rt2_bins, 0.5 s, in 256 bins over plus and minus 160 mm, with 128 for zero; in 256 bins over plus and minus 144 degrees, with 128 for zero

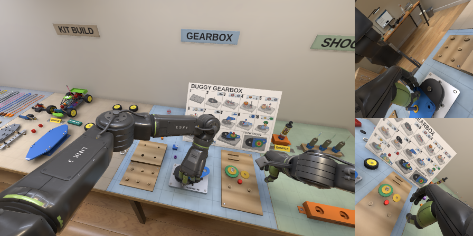R 456 -235 113, -1 -1 -100, 100 0 -1, 30, tips 15 25 124, 24 69 126, 6 69 125, -10 40 66, -21 39 59. L 414 39 66, 0 -2 -100, 94 -35 1, 8, tips 17 -36 123, 24 -59 124, 6 -58 125, -10 -41 57, -21 -40 52. Base. Camera 107 15 624, 74 16 -65, 21 -98 0

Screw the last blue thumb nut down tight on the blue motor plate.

0 128 128 128 128 128 128 175 128 128 128 128 128 128 128 128 128 128 128 128 128 128 128 126 128 127 128 127 77 255 127 128 128 128 128 128 128 128 128 128 128 128 128 127 127 128 128 128
